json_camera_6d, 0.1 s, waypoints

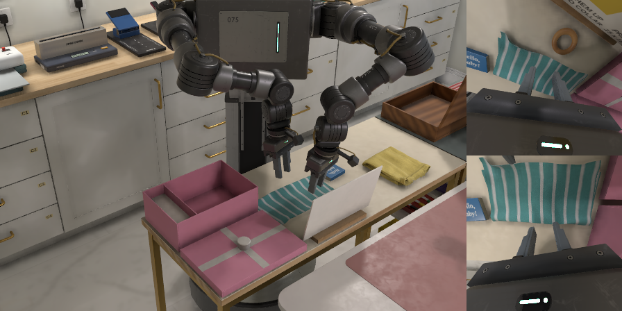R 153 48 1743, 12 88 45, -63 42 -65, 34. L 246 89 1678, -11 78 61, -63 42 -65, 34. Base. Camera 1053, -1 -84 -54
{"right": {"position": [0.153, 0.048, 1.743], "rotation": [0.764, 0.206, -0.611, -0.633, 0.421, -0.650], "gripper": 0.034}, "left": {"position": [0.246, 0.089, 1.678], "rotation": [0.767, 0.459, -0.448, -0.631, 0.418, -0.653], "gripper": 0.034}, "base": [0.000, 0.000, 0.000]}

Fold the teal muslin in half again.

{"right": {"position": [0.158, 0.059, 1.753], "rotation": [0.729, 0.221, -0.648, -0.673, 0.402, -0.620], "gripper": 0.034}, "left": {"position": [0.238, 0.102, 1.684], "rotation": [0.733, 0.480, -0.482, -0.672, 0.401, -0.623], "gripper": 0.034}, "base": [0.000, 0.000, -0.001]}
